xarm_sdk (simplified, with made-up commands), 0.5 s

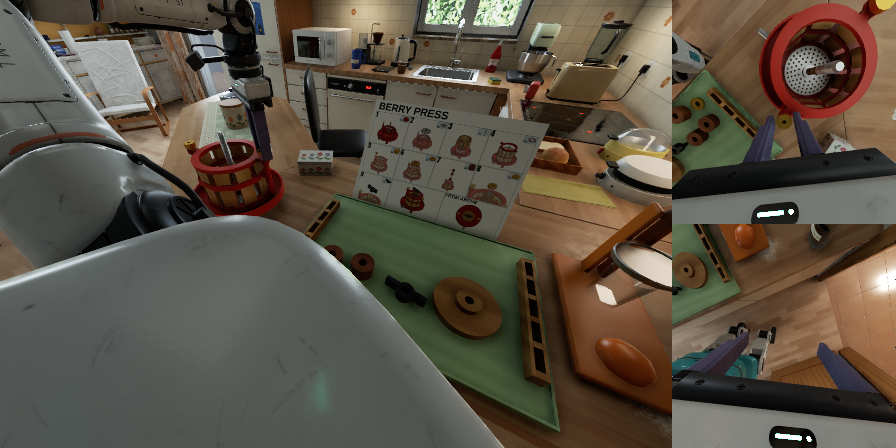R 330 -280 347, 0 0 -100, 0 -100 0, 128. L 251 628 197, 0 0 -100, 0 100 0, 35. Base. Head 58 44. Camera 114 69 471, 38 61 -69, 85 -53 0
right.set_servo_cartesian([329.8, -280.4, 346.9, 180.0, -0.1, -0.1])
right.set_gripper_position(850)
left.set_servo_cartesian([250.7, 628.3, 196.9, 179.9, -0.1, -179.9])
left.set_gripper_position(229)
base.move(0.0, 0.0, 0.0)
head.move(57.8, 44.0)

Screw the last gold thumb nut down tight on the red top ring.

right.set_servo_cartesian([329.6, -280.4, 347.0, 180.0, -0.1, -0.1])
left.set_servo_cartesian([250.5, 628.4, 196.9, 180.1, 0.4, -179.9])
left.set_gripper_position(103)
head.move(57.7, 44.0)
